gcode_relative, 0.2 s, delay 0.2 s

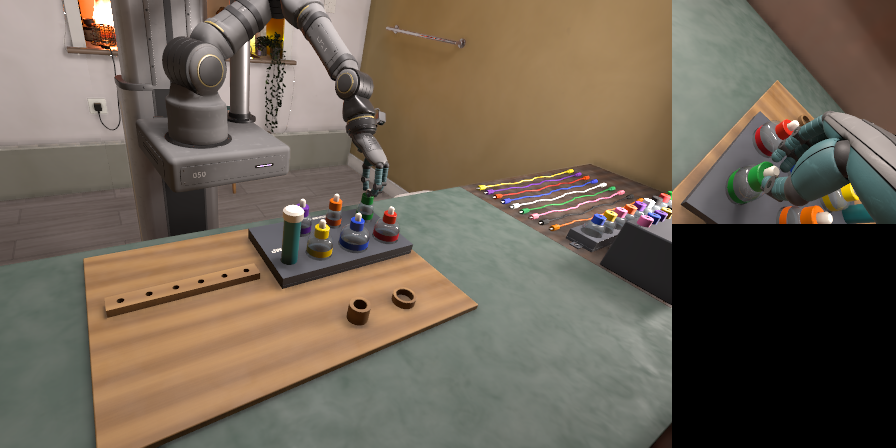R 414 239 844, 0 0 -100, 99 -17 0, 16, tips 13 25 104, 18 54 105, 3 53 105. Base. Camera 919 -292 1177, -64 57 -51, 60 79 13

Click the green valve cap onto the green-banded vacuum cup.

G91 G1 X-0.9 Y0.1 Z-5.3 A0.0 B0.0 C0.0 S9.1
M100 (thumb) -0.9 -3.7 1.7
M100 (index) 0.2 1.3 0.8
M100 (middle) 0.0 0.0 0.7
